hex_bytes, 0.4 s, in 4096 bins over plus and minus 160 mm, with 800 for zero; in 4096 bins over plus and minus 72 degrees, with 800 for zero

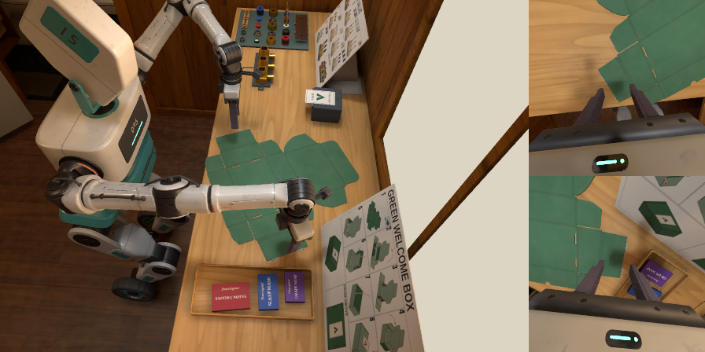R 91 941 459, -3 100 7, 36 8 -93, 60. L -80 925 913, 2 100 -7, -1 -7 -100, 60. Base. Camera 1029, 2 81 58, 100 -2 0

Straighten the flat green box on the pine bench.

8047FC7FE8047FF8098827997A88A77FC8095E5879800800800
